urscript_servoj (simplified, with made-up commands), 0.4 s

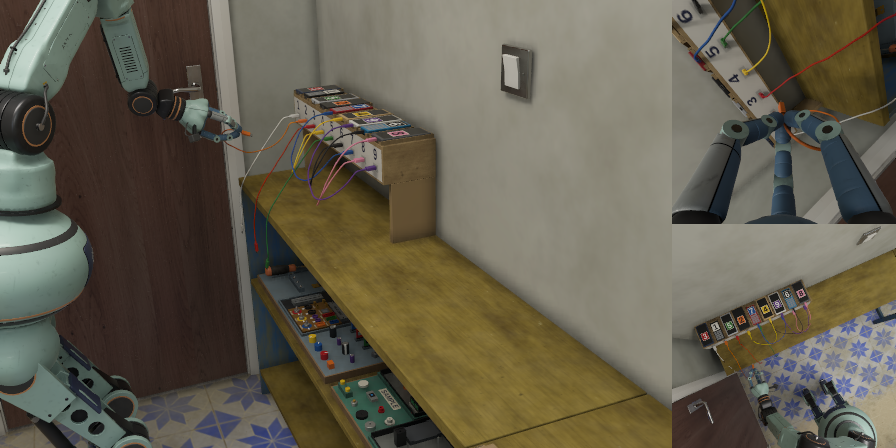R joints -45 35 119 -122 54 37, 503 293 961, 89 -4 -46, -18 88 -44, 0, tips 0 -8 147, 8 4 148, -6 2 147. Torso joints 277. Base. Camera -34 -1595 1460, 37 85 -37, 91 -41 -5
servoj([-0.7771, 0.6031, 2.0727, -2.1218, 0.9458, 0.6413])
rq_move(255)
set_thumb([0.000, -0.008, 0.147])
set_index([0.008, 0.004, 0.148])
set_middle([-0.006, 0.002, 0.147])
set_torso([0.277])
set_base([0.000, 0.000, 0.0000])

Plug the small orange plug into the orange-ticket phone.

servoj([-0.6418, 0.5779, 2.1017, -2.4084, 1.0285, 0.3184])
set_thumb([0.000, -0.002, 0.144])
set_index([-0.003, -0.002, 0.142])
set_middle([0.003, -0.001, 0.143])
